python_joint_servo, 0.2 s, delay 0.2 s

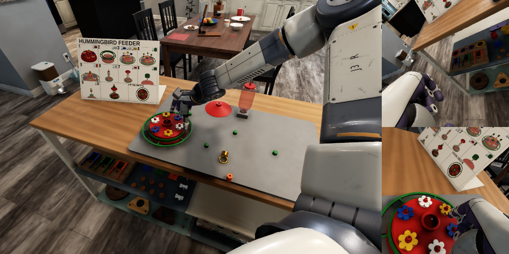R joints -47 135 17 107 62 -13 85, 585 -287 93, 3 24 -97, 100 -1 3, 67, tips 16 -8 124, 15 104 124, 6 43 74, -10 40 66, -21 39 60. L joints 61 92 -76 126 71 -36 16, 450 340 76, 8 -4 -100, -90 42 -9, 23, tips 17 -20 106, 16 -73 108, 6 -44 74, -10 -40 66, -21 -39 59. Torso joints 652. Base. Head -33 44. Camera 119 -45 548, 61 -39 -69, -54 -84 0
right.servo_j([-0.817, 2.351, 0.294, 1.862, 1.075, -0.232, 1.491])
right.gripper.move(0.067)
right.move_thumb(0.016, -0.008, 0.124)
right.move_index(0.015, 0.104, 0.124)
right.move_middle(0.006, 0.043, 0.074)
right.move_ring(-0.010, 0.040, 0.066)
right.move_little(-0.021, 0.039, 0.060)
left.servo_j([1.067, 1.608, -1.325, 2.193, 1.245, -0.632, 0.277])
left.gripper.move(0.023)
left.move_thumb(0.017, -0.020, 0.106)
left.move_index(0.016, -0.073, 0.108)
left.move_middle(0.006, -0.044, 0.074)
left.move_ring(-0.010, -0.040, 0.066)
left.move_little(-0.021, -0.039, 0.059)
torso.move(0.652)
base.move(0.000, 0.000, 0.000)
head.move(-0.573, 0.761)

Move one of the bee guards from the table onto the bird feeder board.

right.servo_j([-0.768, 2.279, 0.270, 1.918, 1.046, -0.267, 1.493])
right.gripper.move(0.056)
right.move_thumb(0.015, 0.000, 0.124)
right.move_index(0.014, 0.095, 0.126)
left.servo_j([1.068, 1.610, -1.325, 2.197, 1.241, -0.633, 0.281])
